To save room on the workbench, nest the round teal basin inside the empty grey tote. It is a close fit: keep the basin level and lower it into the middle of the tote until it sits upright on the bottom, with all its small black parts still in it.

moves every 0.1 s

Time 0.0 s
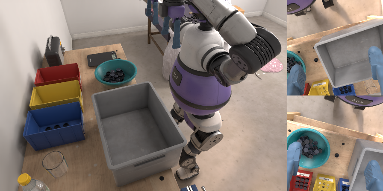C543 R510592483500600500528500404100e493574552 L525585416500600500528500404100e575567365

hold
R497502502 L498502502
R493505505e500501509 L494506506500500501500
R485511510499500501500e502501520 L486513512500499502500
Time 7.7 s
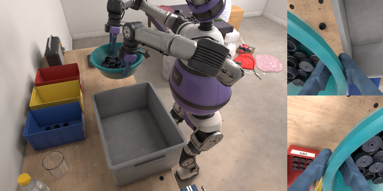C543 R456634483483596479536486408013e485596574 L477634429472596506535516408013e548577372

R514501449 L515501450e527507471
R515501450 L515502450e527509473
R515501449 L515502450e528510475
R515501449 L515502449e529511477
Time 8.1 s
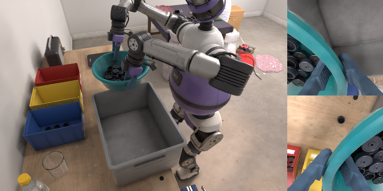C543 R463635461483596479536486408013e482592555 L483635407472596506534516407013e562582358

R514501449 L515502450
R514501450 L515501450
R515502450e508493446 L515502450
R515502449 L515502450
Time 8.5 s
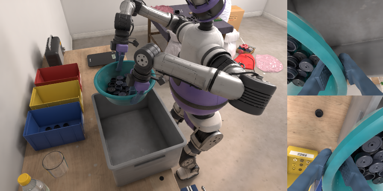C543 R470636439483596478536486408013e483590534 L490636385472596506534515407013e575591348

R514501449 L515502450
R514501450 L515502450e524513491
R514502452 L514502452
R512501458 L513501459
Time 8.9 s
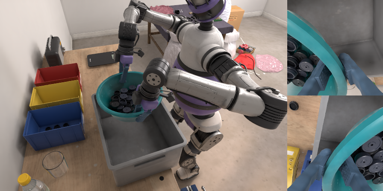C543 R476637418483596479536486408013e490592512 L496637364473596506534516407013e587599343

R510501467 L510501467
R506501478 L507500478
R503500487 L504500487
R501499494 L501499494
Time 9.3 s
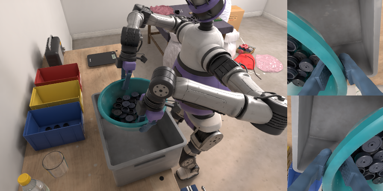C543 R479637409483596478536486408013e495594501 L499637355472596506535515407013e591603341

hold
L500500501
hold
R499500501 L500501501
R499504501 L499505501
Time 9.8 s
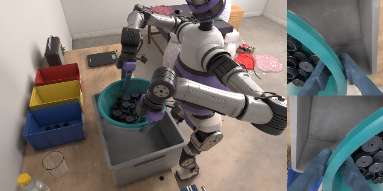C543 R479637409483596478536486408013e496594500 L499637355472596505535515407013e591603341

R499510501 L499511501
R499520501 L500521501
R499529501 L500530501
R499534501 L499535501
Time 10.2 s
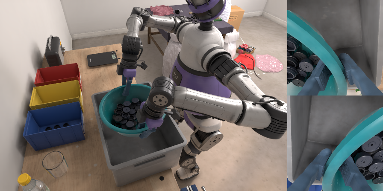C543 R479647409483596478536485408013e493597501 L499647355472596505535515407013e592607340

R499535501 L499535501
R500530501 L500531501
R500525502 L500525501
R500521501 L500522501
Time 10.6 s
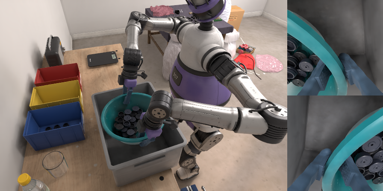C543 R479660409483596478536485408013e491603501 L499660355473596505534515407013e593611340

R499521501 L500521501
R499522501 L500523501
R499524501 L500525501
R499526501e503507493 L500527501
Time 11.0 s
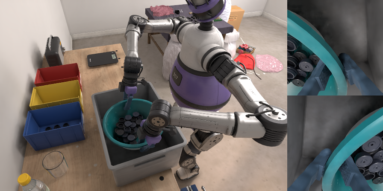C543 R479670409483596478536485408013e490608501 L499670355472596505535515408013e593614339

R500527501e503507493 L500528501
R500525501e502510493 L500526501e496508499
R500523501 L500524501e495507499
R500518501 L500519501
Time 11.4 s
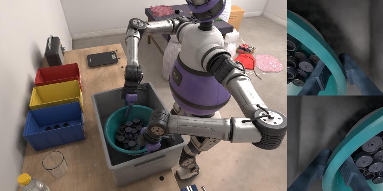C543 R479681409483596478536485408013e489612500 L499681355473596506535515407013e593617339

R499513501 L499513501
R499509501 L500510501
R500507501 L500508501
R500504501
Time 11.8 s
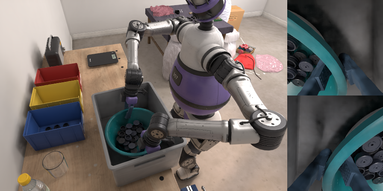C543 R479684409483596478536485408013e489614500 L499684355473596506535515407013e592618339

hold
hold
R499501501503502501535 L500501500496500500535
hold
hold
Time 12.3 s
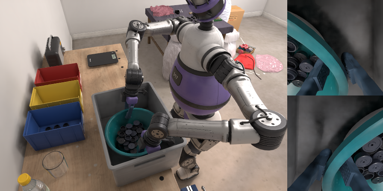C543 R479684409482596478536486408017e489614500 L499685355472596504534514407032e592618339

R499501501
hold
hold
R499497501 L499496500
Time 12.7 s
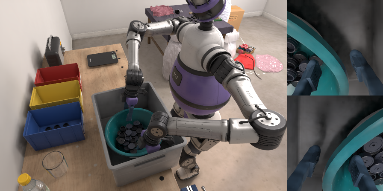C543 R479685409481596480535488407048e490614498 L499685355473596502535512407048e591618339

R499491501 L500490499
R499479502 L501479498
R499465504 L501466497
R499455503 L501455497
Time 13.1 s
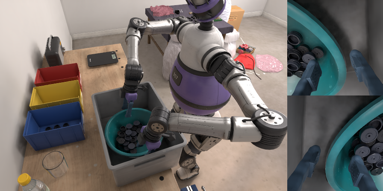C543 R478676410481596481535488407048e490610500 L499676354472596502534512407048e593617339

R500449501 L500449498
R500447500 L500447500e497483503
R500446500 L500446501
R500448500 L500447500
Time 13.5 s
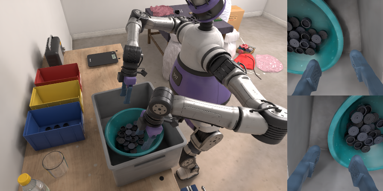C543 R478652411481596481535488407048e492599501 L499652354472596502535512407048e593611340

R500452500 L500453500
R500462499 L500462500
R500475499 L500475500
R500487500 L499486500
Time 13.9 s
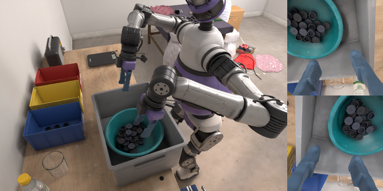C543 R478636411481596481535488407048e496593500 L499635354472596502535512407048e590606341

R500495500
hold
hold
hold
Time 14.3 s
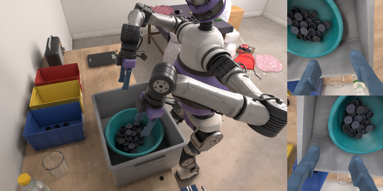C543 R478634411481596481535488407048e497592500 L499634354473596502535512407048e590605341

hold
hold
hold
hold
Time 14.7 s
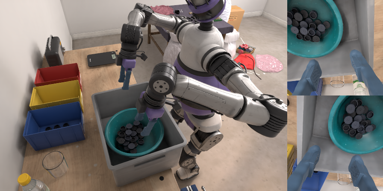C543 R478634411481596481535488407048e497592500 L499634354473596502535512407048e590605341

hold
hold
hold
hold
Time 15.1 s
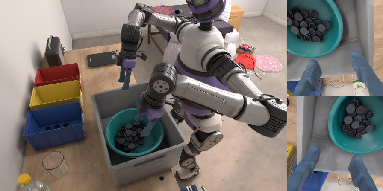C543 R478634411481596481535488407048e497592500 L499634354473596502535512407048e590605341

done
